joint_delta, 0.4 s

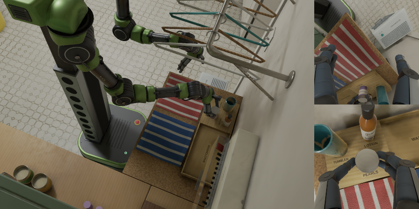R joints -26 14 73 17 -39 110, 643 21 963, 54 -16 -83, -26 -96 2, 42, tips 0 -29 145, 12 29 146, -12 30 146. L joints -5 -8 114 -27 -77 -135, 455 235 1011, -1 -2 -100, 76 64 -2, 126, tips 0 75 145, 12 -74 147, -12 -74 147. Torso joints 816. Base. Camera 496 -760 2285, -10 47 -87, 96 29 4

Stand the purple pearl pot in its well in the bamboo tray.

R500503475509520489485t500509498i500493499m500491498 B500500500
